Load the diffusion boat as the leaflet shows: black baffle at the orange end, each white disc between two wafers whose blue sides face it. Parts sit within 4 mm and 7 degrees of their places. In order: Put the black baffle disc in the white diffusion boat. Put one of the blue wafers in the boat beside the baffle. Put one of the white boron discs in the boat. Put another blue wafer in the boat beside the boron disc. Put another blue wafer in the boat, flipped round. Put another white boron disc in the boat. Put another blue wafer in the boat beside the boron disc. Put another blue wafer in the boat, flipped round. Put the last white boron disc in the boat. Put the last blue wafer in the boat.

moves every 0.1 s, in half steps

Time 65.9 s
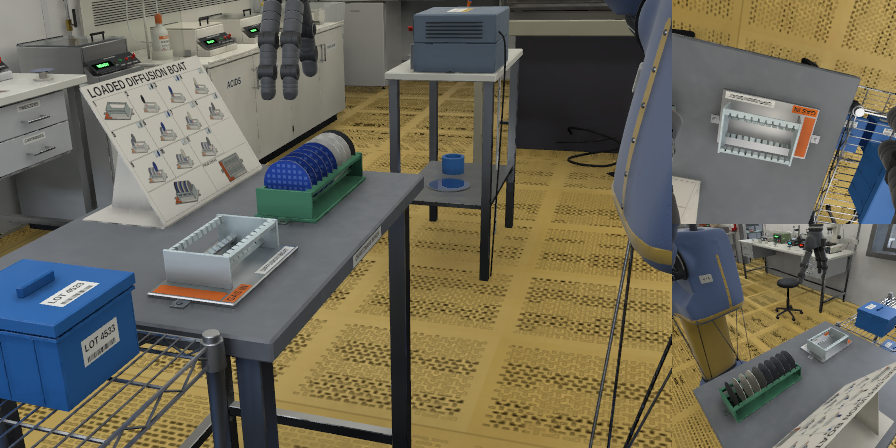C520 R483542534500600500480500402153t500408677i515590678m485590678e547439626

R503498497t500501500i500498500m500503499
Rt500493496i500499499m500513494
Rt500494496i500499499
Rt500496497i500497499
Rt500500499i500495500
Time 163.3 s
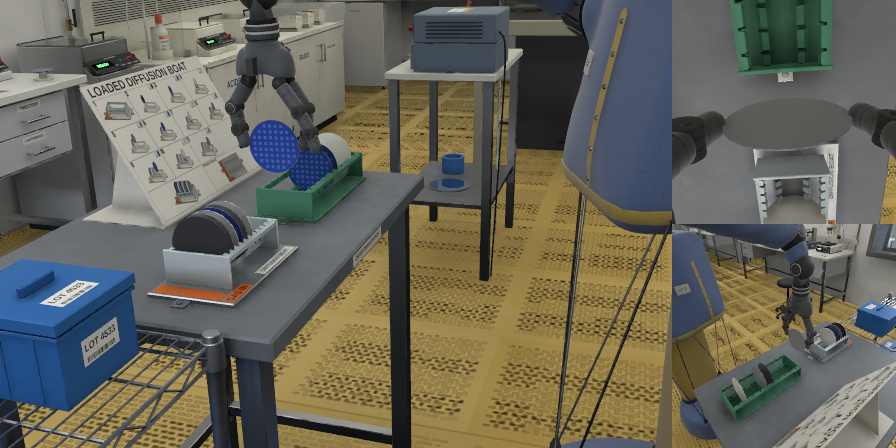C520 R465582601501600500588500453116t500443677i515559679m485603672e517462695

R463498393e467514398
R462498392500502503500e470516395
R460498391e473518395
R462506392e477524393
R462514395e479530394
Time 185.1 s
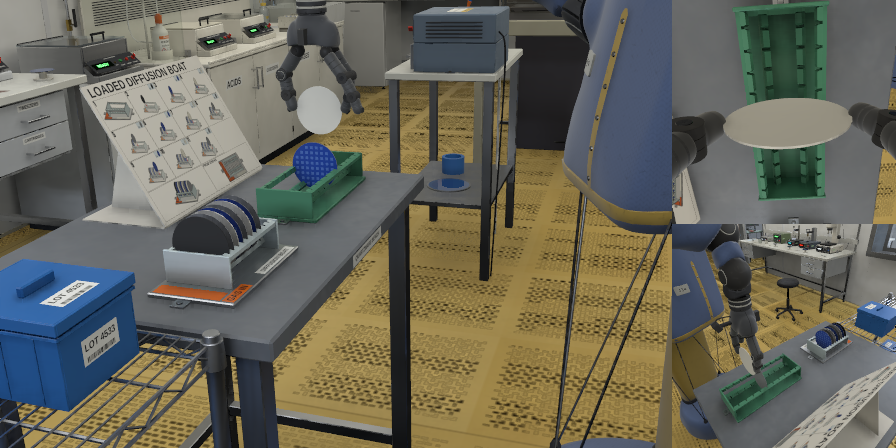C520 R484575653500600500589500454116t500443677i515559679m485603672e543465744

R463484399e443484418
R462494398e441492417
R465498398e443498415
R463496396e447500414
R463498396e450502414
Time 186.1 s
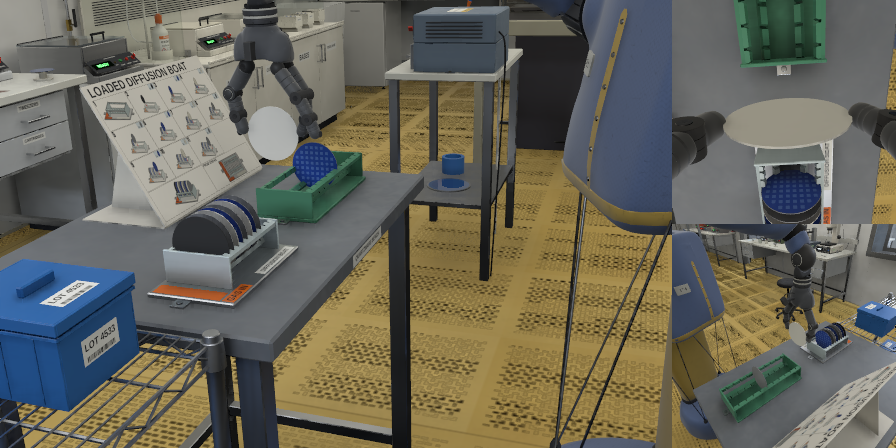C520 R465575599501600500589499454116t500443677i515559679m485603672e518462695

R463514399
R465522401
R466530402
R466540405500502503500
R469552413e472542410
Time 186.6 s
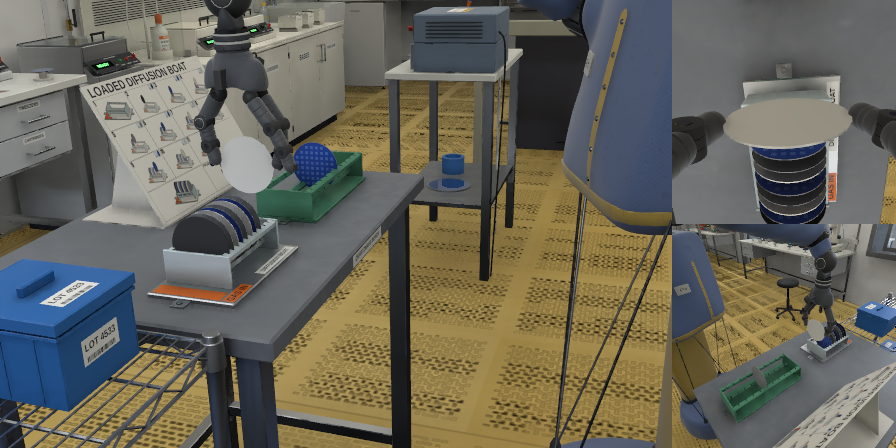C520 R456582576501600500588499453116t500443677i515559679m485603672e509469669

R474562426
R485558452
R492546479
R498524496
hold
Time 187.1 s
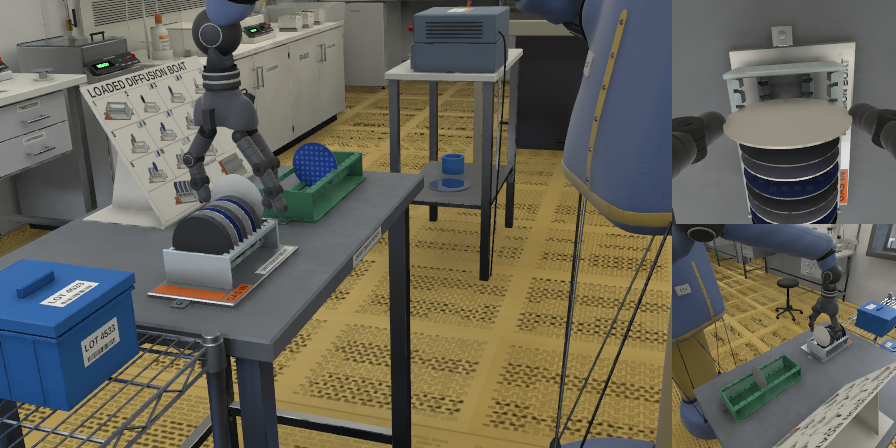C520 R452596565500600501588500453116t500443677i515559679m485603672e505478657

hold
hold
hold
hold
hold
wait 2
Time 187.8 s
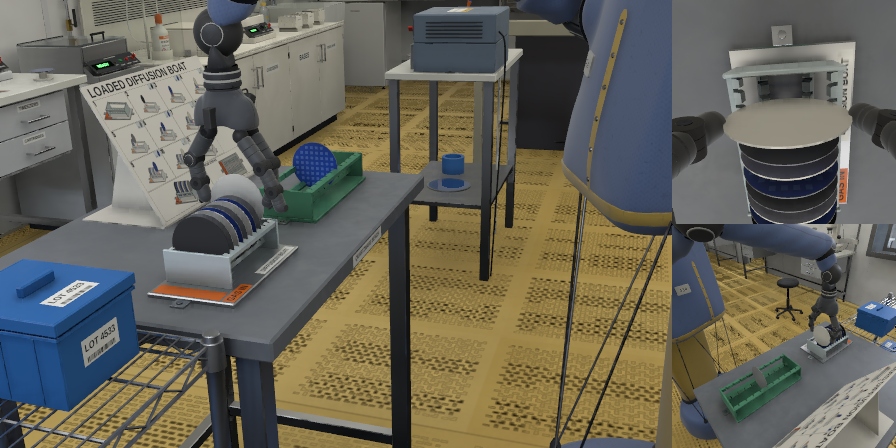C520 R452595565500600500588500453116t500443677i515559679m485603672e505478657

R501510499500498500500
R501524499
R501530499
R501524499
R503518497
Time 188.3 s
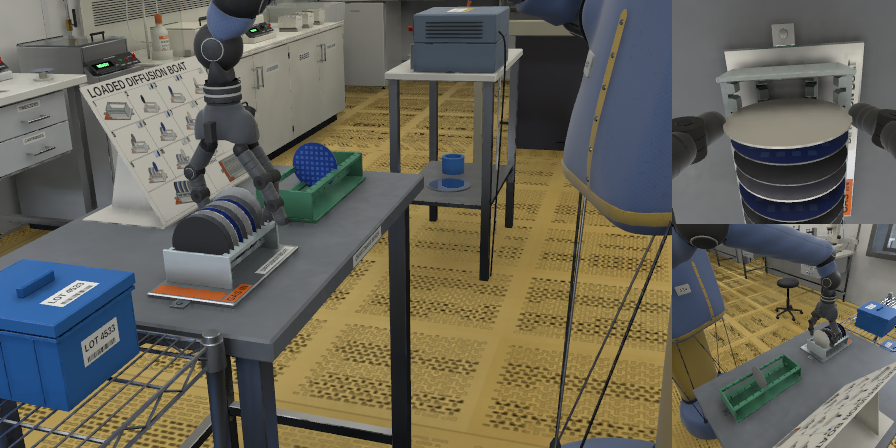C520 R452602565500600500589500453116t500443677i515559679m485603672e503481657

R503512497
R504506498
hold
R501498499
hold
Rt500497500i500506499
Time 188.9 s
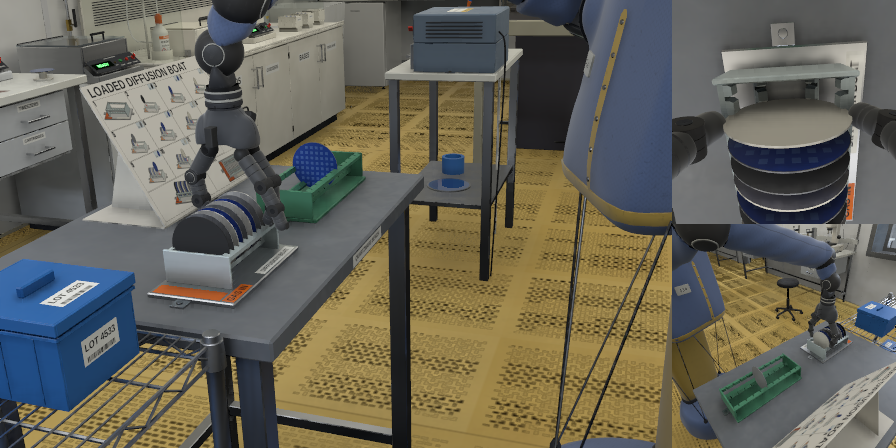C520 R452603565500600500589500453116t500443677i515559679m485603672e503482657

Ri500507499
Rt500497500i500507499
Rt500495500i500505500
Rt500493500
Ri500502500
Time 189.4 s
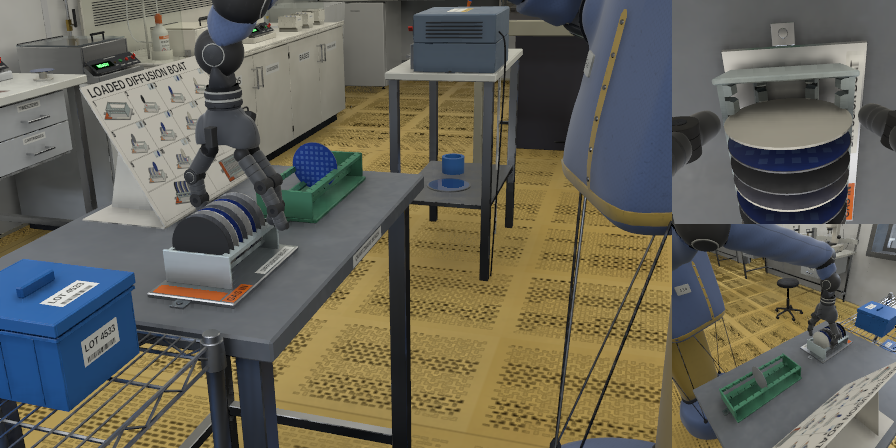C520 R452603565500600500589500453126t500437677i515568678m485603672e503482657

Rt500496499
hold
hold
hold
R504478501t500501500
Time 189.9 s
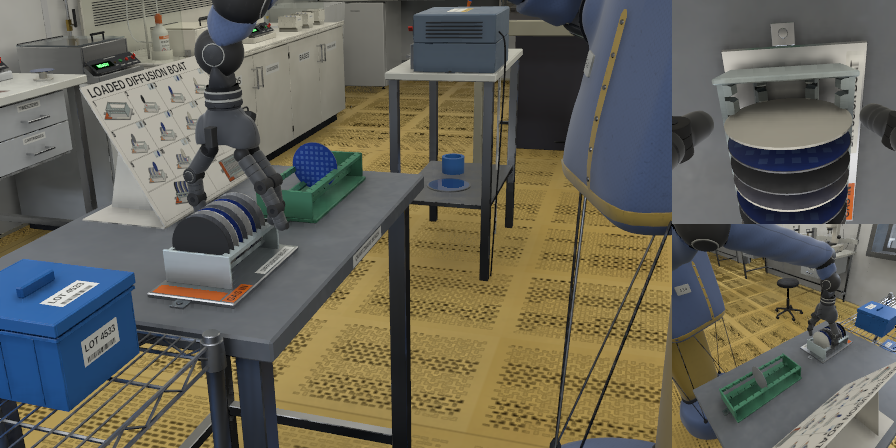C520 R452603565500600500589500453130t500433676i515568678m485603672e503482657

R506454511e512472508
R515432534
R526422557
R533428578
R536444592
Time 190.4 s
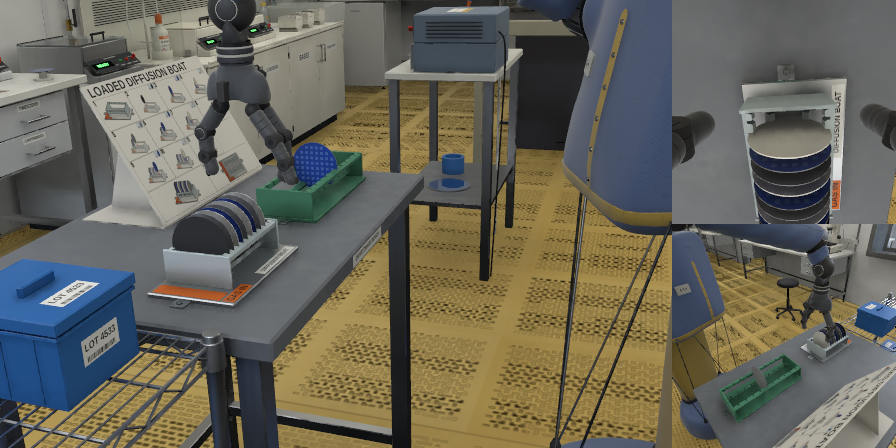C520 R457586579499600500589501454129t500434676i515568678m485603672e508471670

R541462599e528472598
R541474602e531476598
R542484604e530486600
R544492605e531496601
R544498605e532500600
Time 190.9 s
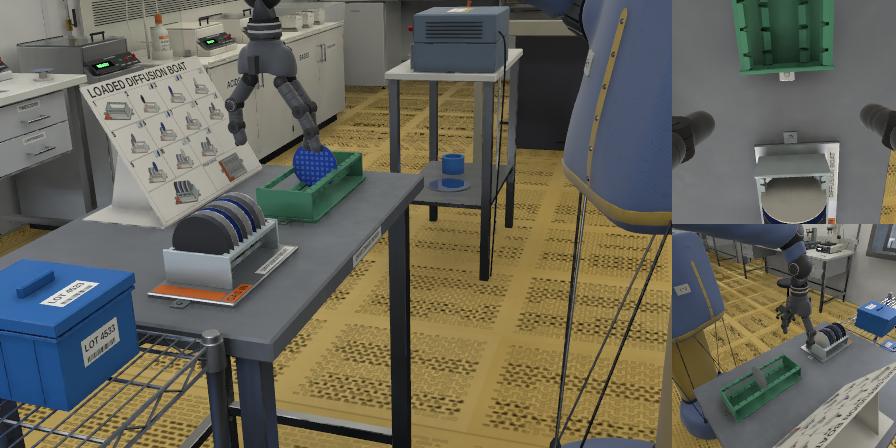C520 R467582607499600500589501454129t500434676i515568678m485603672e516465698

R544504605e535504599
R544510605e537510598
R544518602e538516594
R542530598e536524590
R538544594e532532585
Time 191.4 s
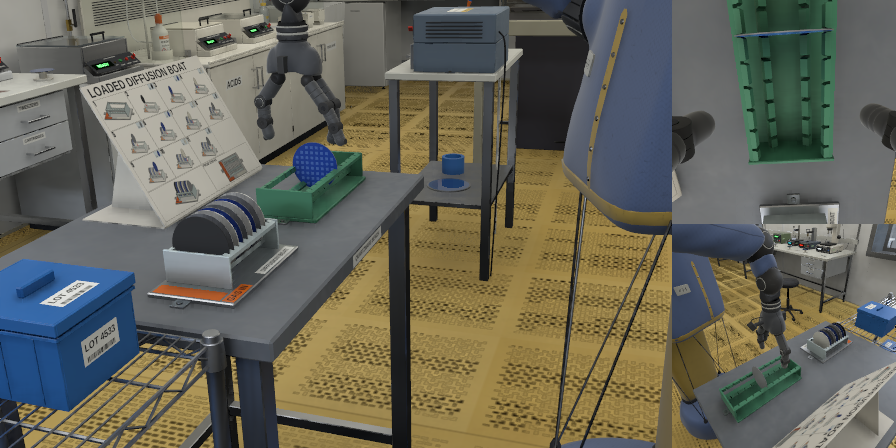C520 R476586632499600500589501454129t500434676i515568678m485603672e527468724

R535560583e522542573
R527572567e513544559
R519566540
R510548518
R504524501
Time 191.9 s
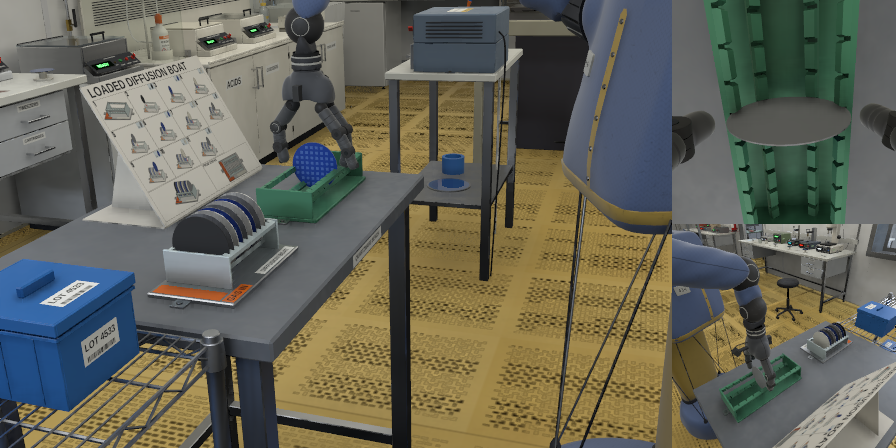C520 R482603647500600500589500454129t500434676i515568678m485603672e529477737

R501506499500500500500
hold
R503496500
hold
hold
hold
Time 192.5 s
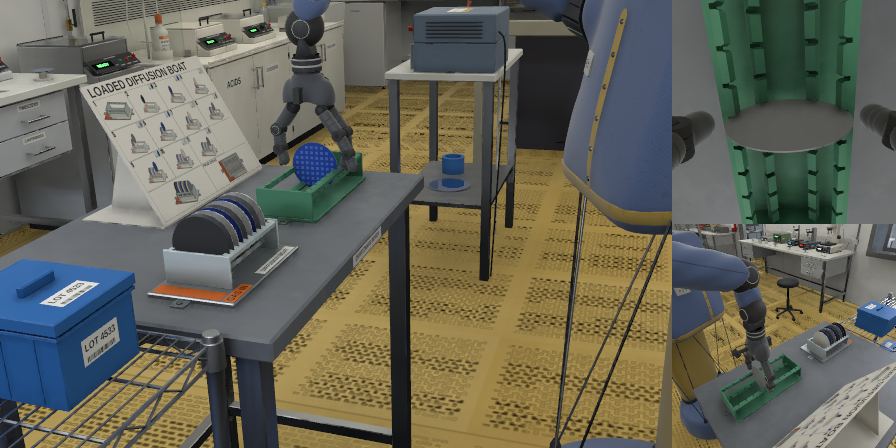C520 R482603647500600500589500454129t500434676i515569678m485603672e529478737

hold
hold
hold
hold
R503498497
R503500497
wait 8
Rt500508501i500493501
hold
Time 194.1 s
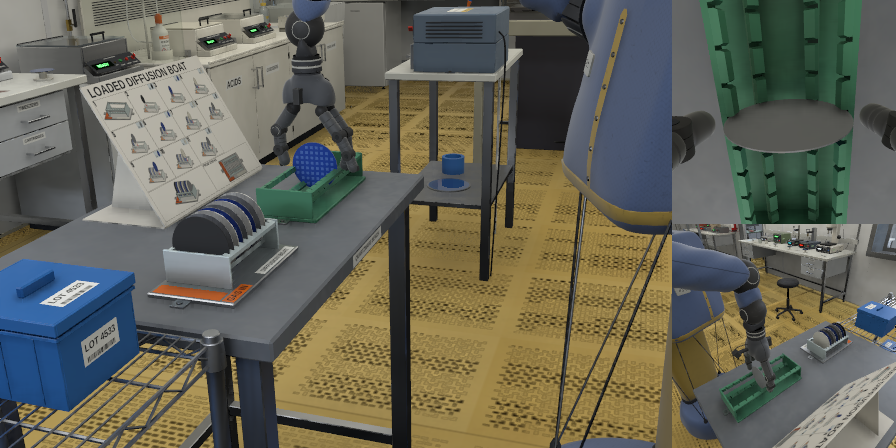C520 R482604647500600500589500454127t500436677i515567679m485603672e529478737

Ri500493501
Rt500504500i500493501
Ri500495500
Ri500495500
Rt500502500i500495500
Rt500503500
hold
Rt500504500
hold
Ri500495500
R503496497
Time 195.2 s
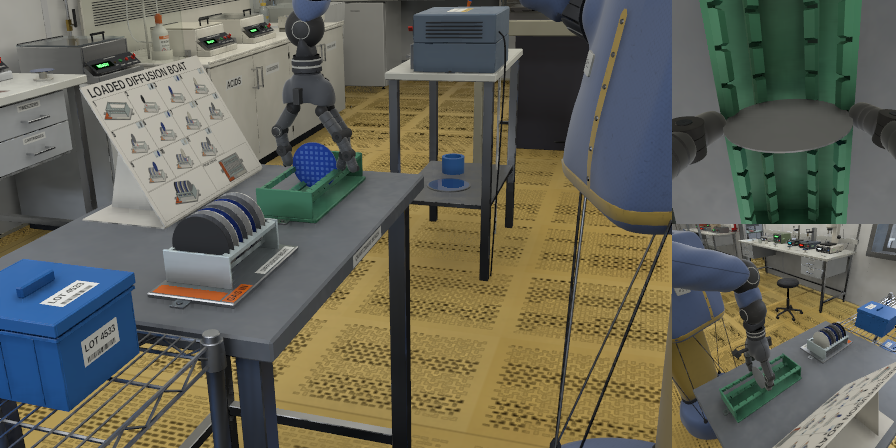C520 R482604647500600500589500454116t500443677i515560679m485603672e529478737

R503484497
R503474497
R501478499
hold
hold
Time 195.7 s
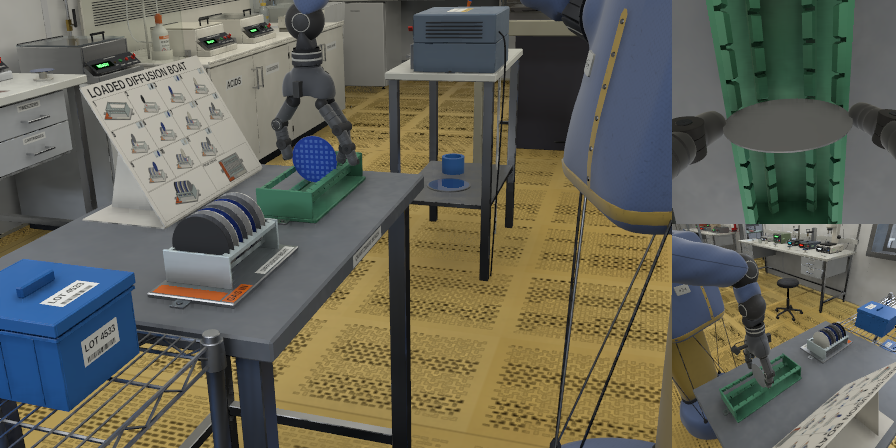C520 R482600647500600500589500454116t500443677i515560679m485603672e530477738

hold
R503478497
R501454496
R500424489e518460492
R494406478e516450480
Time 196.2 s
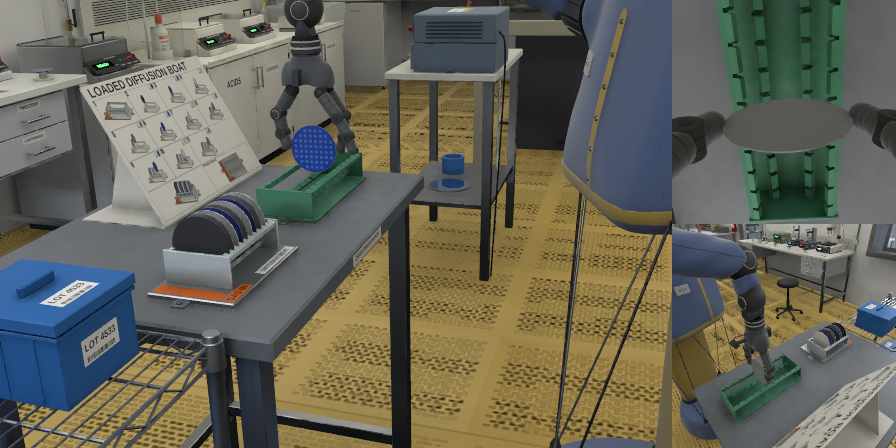C520 R482592646500600500589500454116t500443677i515560679m485603672e532472737

R483410451e499454458
R474432426e477466434
R465458406e461476416
R462478398e454488409
R463492396e451498407
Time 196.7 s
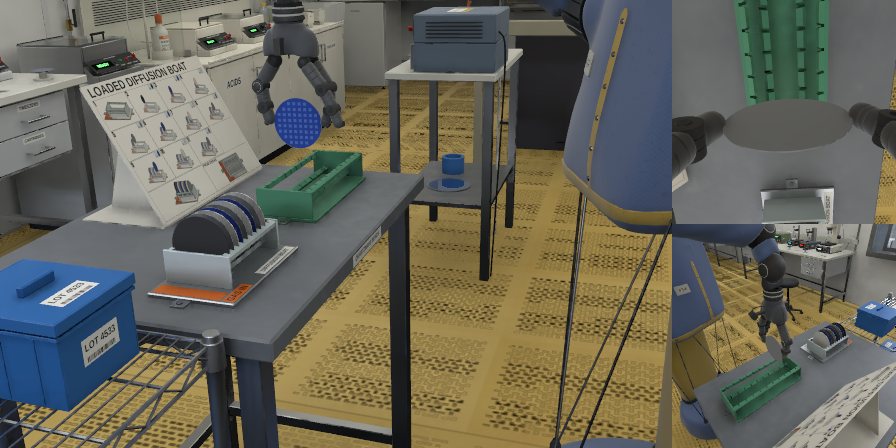C520 R474577627500600500589500454116t500443677i515560679m485603672e527463719

R463496396e452502408
R465496395e455506405
R463496393e459508403
R462498395e463510402
R463498396e466510402
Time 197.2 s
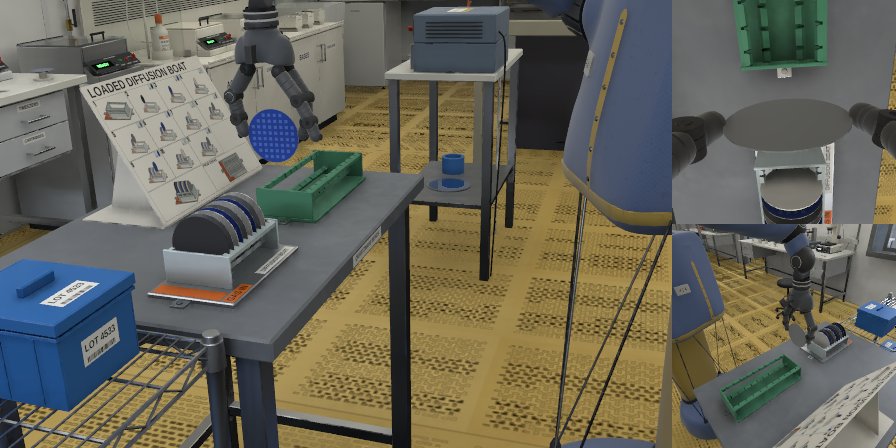C520 R465577600501600500589500453116t500443677i515560679m485603672e517463693

R463498396
R463500396
R465514398
R466532408
R477560434500500503500e473544433
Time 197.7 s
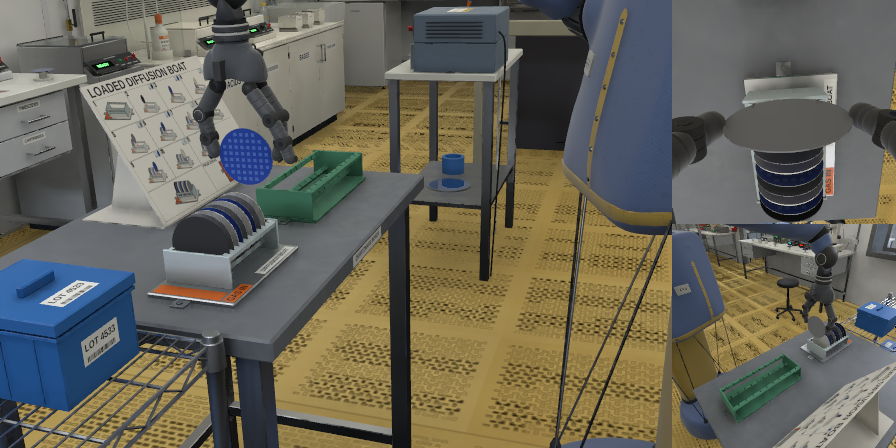C520 R455580574501600500588499453116t500443677i515560679m485603672e510468666

R488580464e472550463
R497574486e477546489
R501554499
R503528500
hold
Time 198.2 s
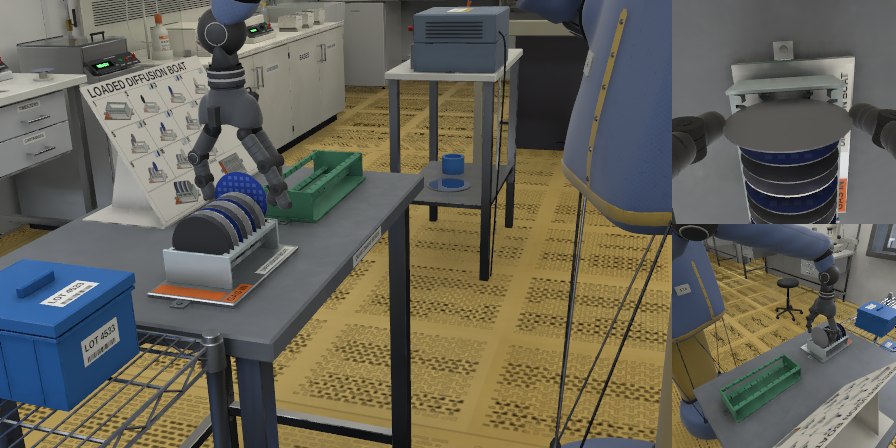C520 R453596569500600500588500453116t500443677i515560679m485603672e505477661

hold
hold
hold
hold
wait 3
R503510500
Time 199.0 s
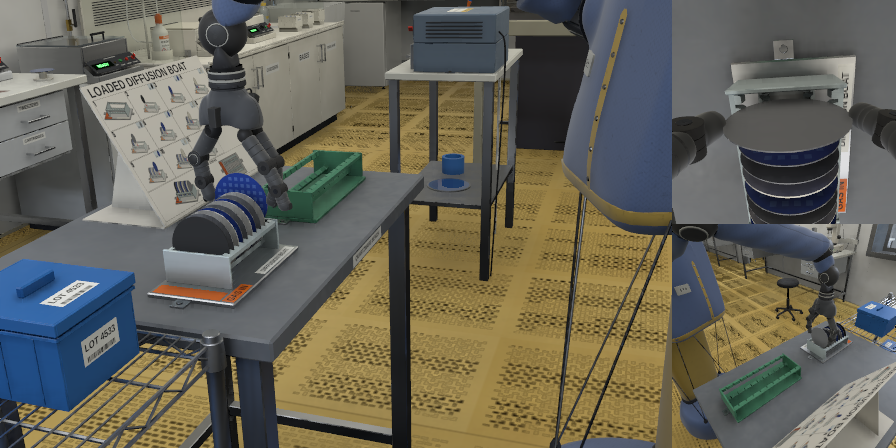C520 R453596569500600500588500453116t500443677i515560679m485603672e505477661

R503522500500502500500
R503526500
R503522497
R503518497
R503516497
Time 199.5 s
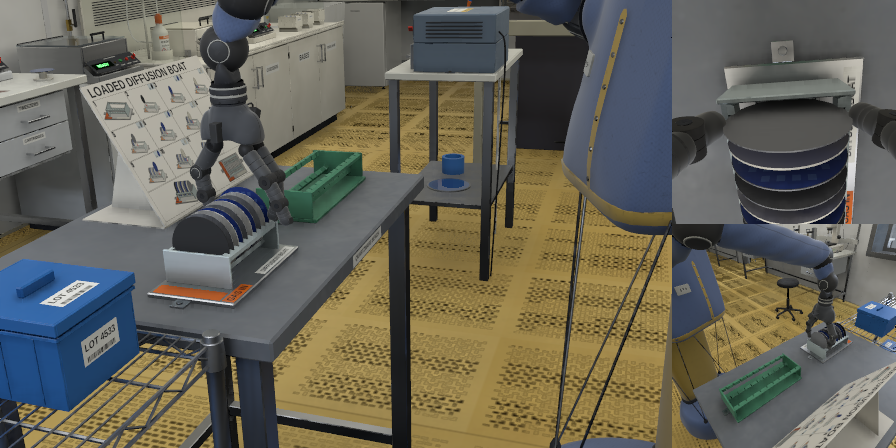C520 R454602569500600500588500453116t500443677i515560679m485603672e503481661

hold
hold
hold
Rt500497500i500507499
hold
Rt500496500i500507499
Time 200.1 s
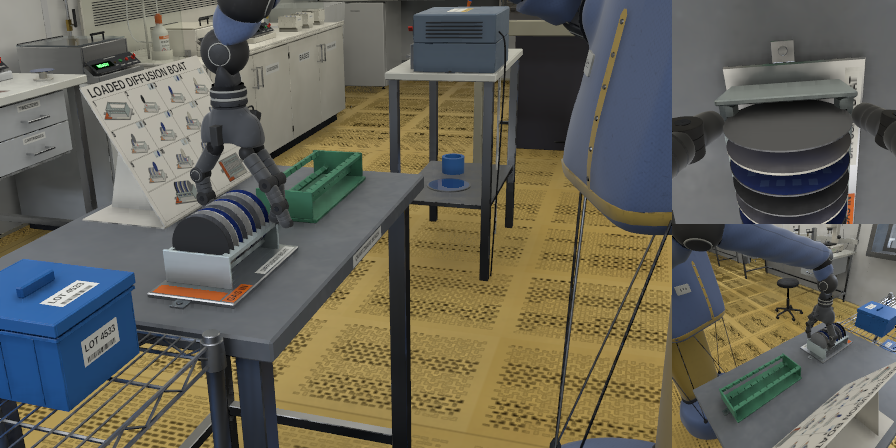C520 R454603569500600500588500453119t500442677i515562679m485603672e503481661

Rt500497500i500504500
Rt500495500i500503500
Rt500494500
Rt500495499
hold
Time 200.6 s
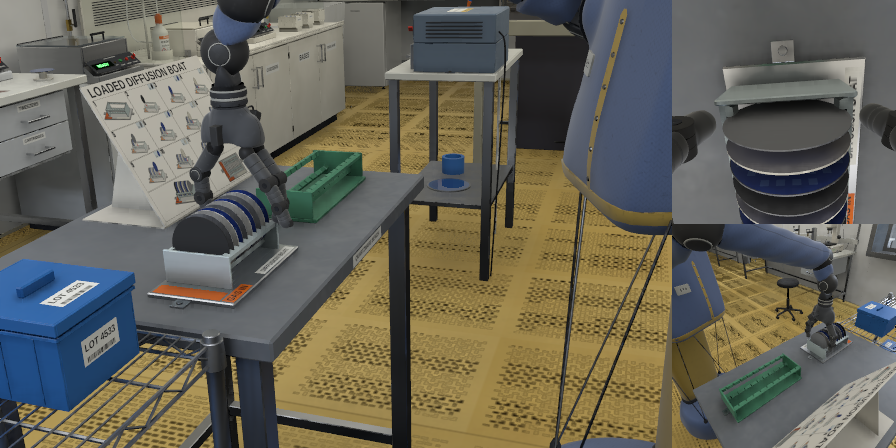C520 R454603569500600500588500453129t500434677i515568679m485603672e503481661

Rt500499499
hold
Rt500501500
hold
R501496499t500489501i500513500m500479506
R501480499t500476501i500519500m500487506
R501460499t500480501i500515500m500492504
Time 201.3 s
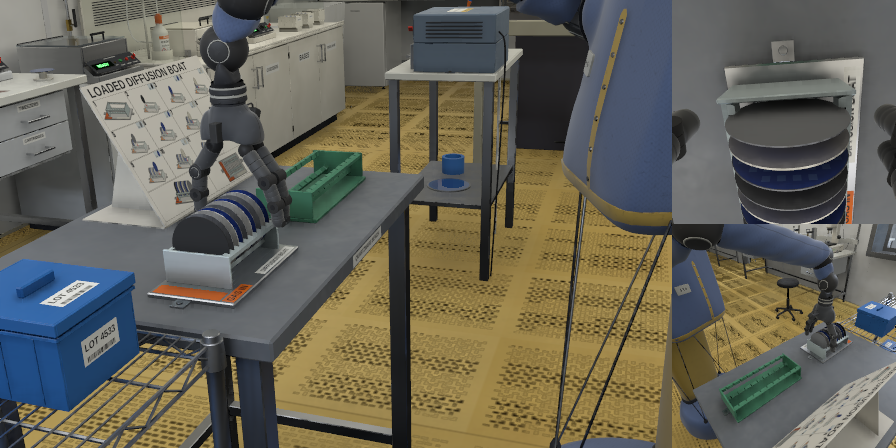C520 R453601569500600500588500453148t500416678i515584679m485589678e503481662

R503430497t500490500i500510499e517462500
R506408500t500495499e523450499
R517398505e529444508
R530402512i500501500e529448519
R547412520e529450533
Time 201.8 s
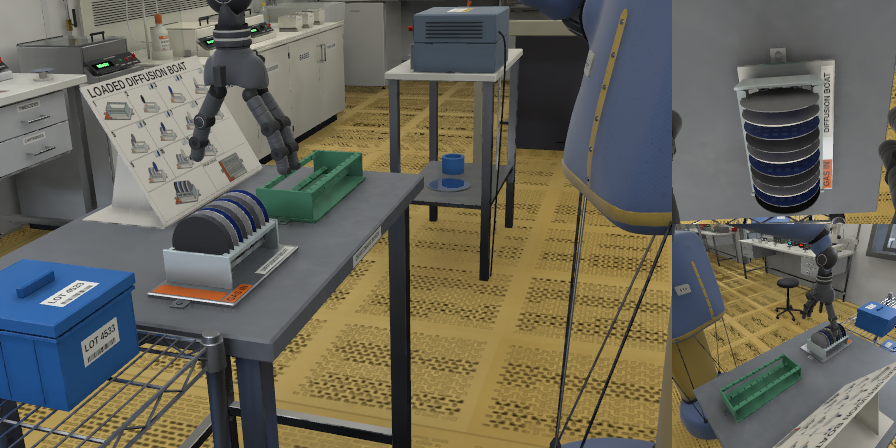C520 R458578571499600500588500453153t500408677i515591678m485590678e510467665

R560426524e536442537
R556448523e539442526
R541466514e529460516
R521484506e512484508
R507496501e500500503
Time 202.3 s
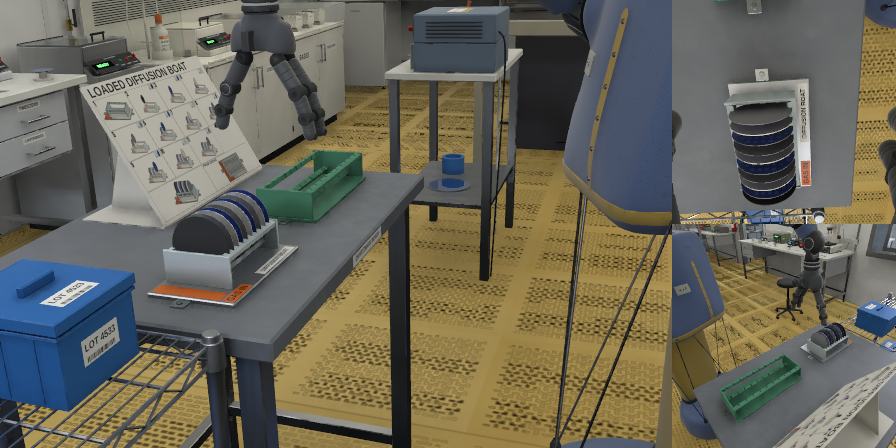C520 R468568576499600500588501453153t500408677i515591678m485590678e518455672

Re499504499
hold
hold
hold
hold
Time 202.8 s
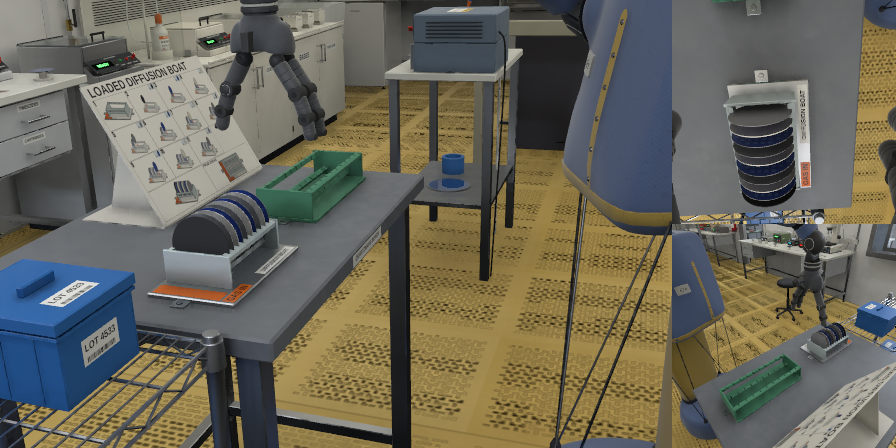C520 R468568576500600500588500453153t500408677i515591678m485590678e518455672

hold
hold
hold
hold
hold
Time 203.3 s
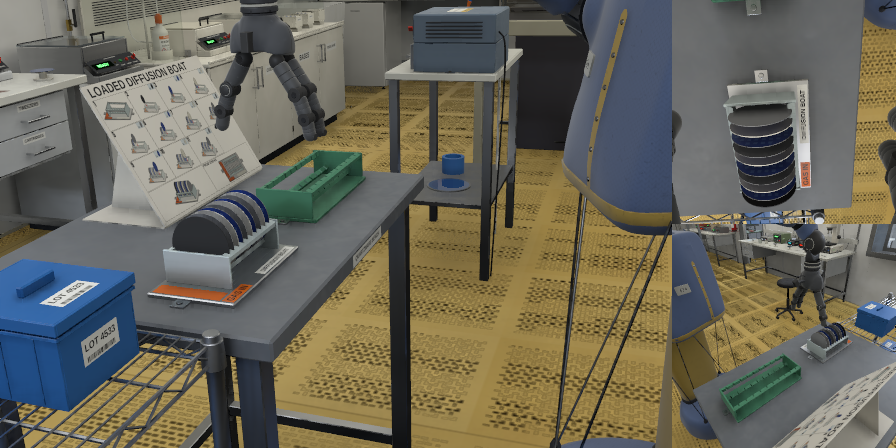C520 R468568576500600500588500453153t500408677i515591678m485590678e518455672

hold
hold
hold
hold
hold
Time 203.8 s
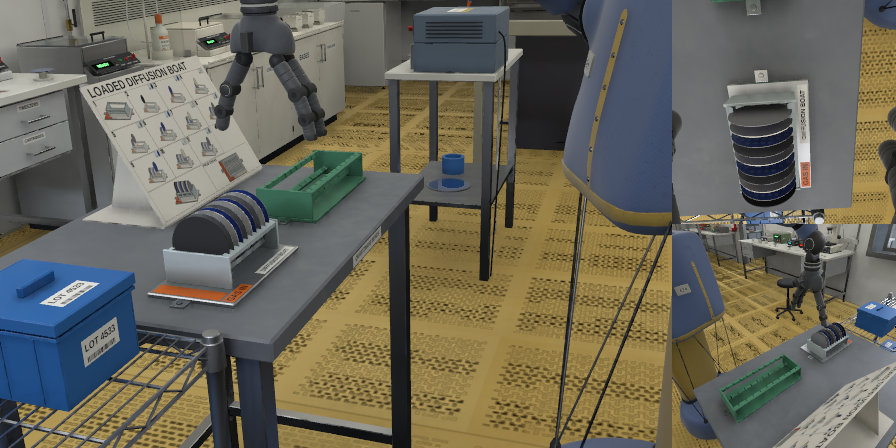C520 R468568576500600500588500453153t500408677i515591678m485590678e518455672

done
